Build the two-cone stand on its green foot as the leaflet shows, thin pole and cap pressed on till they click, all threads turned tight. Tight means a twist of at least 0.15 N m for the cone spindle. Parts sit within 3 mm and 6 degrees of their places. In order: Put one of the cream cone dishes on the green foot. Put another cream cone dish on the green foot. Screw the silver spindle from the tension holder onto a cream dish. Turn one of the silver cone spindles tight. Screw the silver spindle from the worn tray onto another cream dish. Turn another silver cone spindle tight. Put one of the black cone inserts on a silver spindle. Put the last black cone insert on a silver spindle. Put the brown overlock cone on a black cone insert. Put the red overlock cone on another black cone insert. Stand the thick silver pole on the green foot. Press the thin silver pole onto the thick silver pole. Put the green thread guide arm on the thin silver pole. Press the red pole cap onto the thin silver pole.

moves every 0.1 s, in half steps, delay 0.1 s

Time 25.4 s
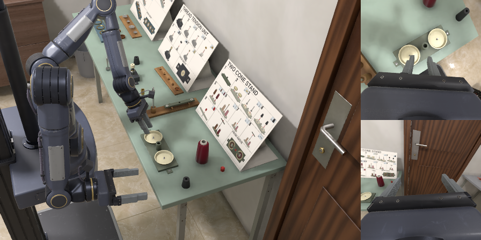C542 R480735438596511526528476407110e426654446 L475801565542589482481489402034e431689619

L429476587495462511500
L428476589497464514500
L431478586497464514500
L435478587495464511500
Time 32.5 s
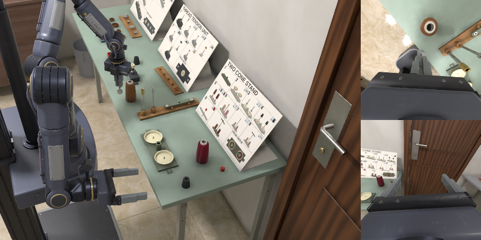C542 R480735438596511526528476407110e426654446 L440790620500600500594500465007e392669625

L534500399498508500500
L541500401500510500500
L550498401500510500500
L554498408500508500500
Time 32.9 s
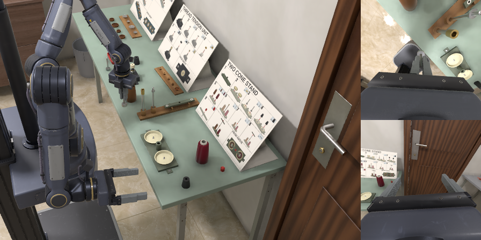C542 R480735438596511526528476407110e426654446 L448790598500600501591501459007e404669619

L557500411498508500500
L563498413499508498500
L567498414500508498500
L567498416500508500500
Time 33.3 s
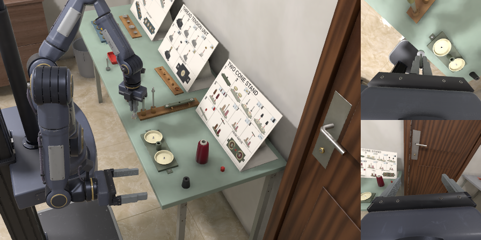C542 R480735438596511526528476407110e426654446 L461790578500600500589500454007e419672612

L567498414498510500500
L567498414499510498500
L567500416500508498500
L567506416500508500500
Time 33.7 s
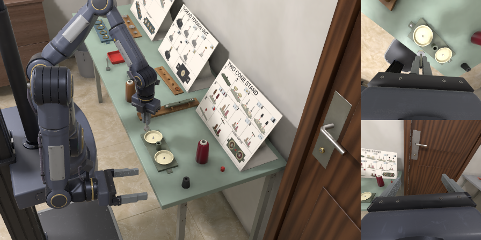C542 R480735438596511526528476407110e426654446 L476790560500600500585500448007e433678602

L564512419500510500500
L557524430499510498500
L545536443499508498500
L527536466500506498500
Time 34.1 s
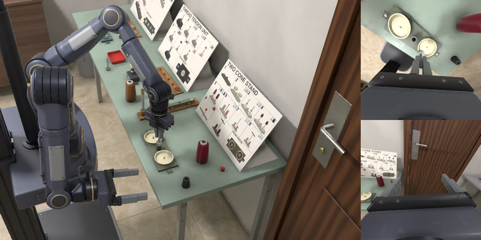C542 R480735438596511526528476407110e426654446 L489795543500600500581500442007e445688590

L513528483500504498500
L503514495
hold
hold
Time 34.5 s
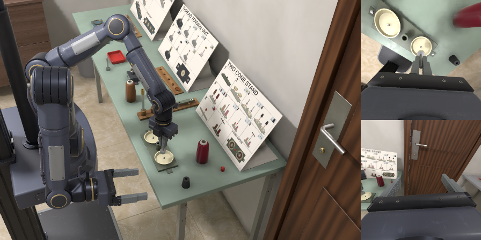C542 R480735438596511526528476407110e426654446 L492800539500600500580500440007e450694585

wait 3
L497498503
hold
L497498503
hold
